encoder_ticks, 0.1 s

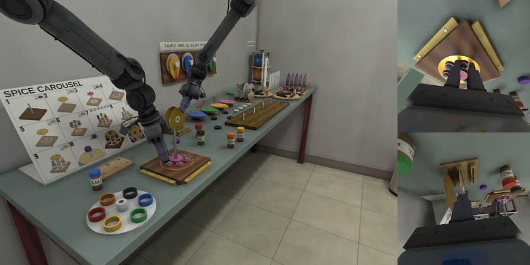R joints 66 54 -120 75 -18 35 28, 442 -304 884, 4 67 -74, -100 -1 -6, 0. L joints 65 12 -127 92 -40 -12 29, 259 19 822, -19 -18 -97, 68 -73 0, 21. Torso joints 593. Base. Camera -257 527 1164, 55 -76 -35, -81 -58 -3
2801,2665,687,2897,1843,2446,2366,0,2791,2183,604,3093,1591,1907,2373,21,593,0,0,2048

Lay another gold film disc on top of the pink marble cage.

2803,2666,687,2898,1841,2446,2366,0,2792,2185,604,3095,1590,1907,2373,27,593,0,0,2048
